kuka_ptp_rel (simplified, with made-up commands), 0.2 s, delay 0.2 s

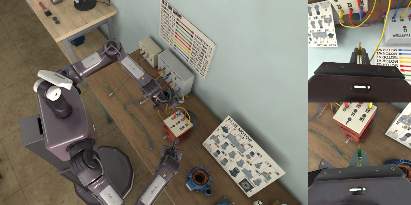R joints 38 66 -45 108 -59 -7 66, 511 -217 205, 35 44 -82, 78 -62 0, 11. L joints 105 11 -104 87 -66 -31 -17, 644 -11 347, 74 0 -67, 0 100 0, 11. Torso joints 833. Base. Camera 250 -576 1520, 18 45 -87, 93 -38 0

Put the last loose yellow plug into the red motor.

R: PTP_REL {A1 0.02, A2 -0.04, A3 -0.01, A4 0.02, A5 -0.03, A6 -0.06, A7 0.04}
R: GRIP(0.5)
L: PTP_REL {A1 -3.87, A2 -2.97, A3 -2.06, A4 -1.39, A5 1.76, A6 -3.34, A7 1.55}
L: GRIP(0.1)
